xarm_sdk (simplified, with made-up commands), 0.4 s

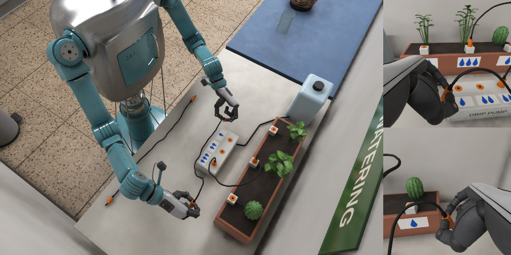R 663 -317 994, 31 62 -72, 93 -36 9, 2, tips 18 34 105, 20 58 108, 7 45 63. L 549 33 944, 23 -64 -74, -95 -30 -5, 3, tips 18 -33 107, 18 -58 109, 6 -44 63. Base. Camera 773 -510 1914, -28 39 -88, 79 61 2
right.set_servo_cartesian([663.3, -316.6, 994.2, 173.0, -43.3, 73.4])
right.set_gripper_position(22)
right.move_thumb(18.2, 34.0, 105.5)
right.move_index(19.7, 58.3, 107.6)
right.move_middle(6.8, 44.6, 62.6)
left.set_servo_cartesian([549.4, 33.2, 943.8, -176.2, -42.5, -75.4])
left.set_gripper_position(26)
left.move_thumb(17.7, -33.3, 106.7)
left.move_index(18.4, -57.9, 108.6)
left.move_middle(6.4, -44.5, 63.1)
base.move(0.0, 0.0, 0.0)

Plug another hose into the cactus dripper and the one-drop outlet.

right.set_servo_cartesian([729.4, -248.3, 1018.4, 176.0, -58.1, 66.1])
right.set_gripper_position(0)
right.move_thumb(18.9, 47.0, 98.6)
right.move_index(21.4, 43.3, 97.4)
right.move_middle(6.8, 44.7, 62.6)
left.set_servo_cartesian([593.6, 19.7, 949.3, -177.9, -58.2, -71.1])
left.set_gripper_position(0)
left.move_thumb(20.0, -54.0, 94.0)
left.move_index(23.0, -38.2, 94.9)
left.move_middle(6.4, -44.5, 63.0)
